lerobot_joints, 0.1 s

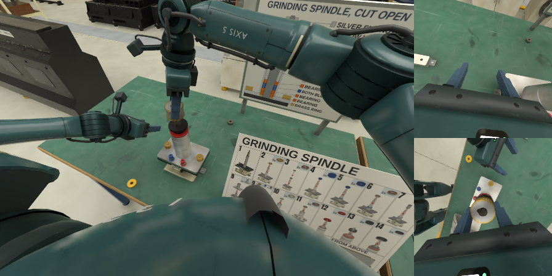R joints 97 -14 -84 63 -78 87 -38, 405 192 292, -9 19 -98, 90 44 0, 47. L joints 62 86 -91 124 -155 33 64, 457 340 137, 73 -13 -67, -18 -98 0, 65. Torso joints 494. Base. Head 15 50. Camera 104 20 568, 62 17 -77, 26 -97 0
{"right_j1.pos": 97.1, "right_j2.pos": -14.1, "right_j3.pos": -84.0, "right_j4.pos": 63.4, "right_j5.pos": -78.3, "right_j6.pos": 87.3, "right_j7.pos": -37.7, "right_grip.pos": 43, "left_j1.pos": 62.1, "left_j2.pos": 85.6, "left_j3.pos": -91.5, "left_j4.pos": 123.6, "left_j5.pos": -155.5, "left_j6.pos": 32.5, "left_j7.pos": 63.8, "left_grip.pos": 59, "t1.pos": 494.3, "forward.pos": 0.0, "left.pos": 0.0, "turn_left.pos": 0.0, "pan.pos": 15.1, "tilt.pos": 50.0}

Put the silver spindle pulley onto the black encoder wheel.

{"right_j1.pos": 96.1, "right_j2.pos": -14.0, "right_j3.pos": -84.8, "right_j4.pos": 63.8, "right_j5.pos": -79.0, "right_j6.pos": 86.4, "right_j7.pos": -37.7, "right_grip.pos": 34, "left_j1.pos": 62.0, "left_j2.pos": 85.6, "left_j3.pos": -91.5, "left_j4.pos": 123.5, "left_j5.pos": -155.5, "left_j6.pos": 32.5, "left_j7.pos": 63.8, "left_grip.pos": 59, "t1.pos": 494.4, "forward.pos": -0.1, "left.pos": 0.0, "turn_left.pos": 0.0, "pan.pos": 15.1, "tilt.pos": 50.0}
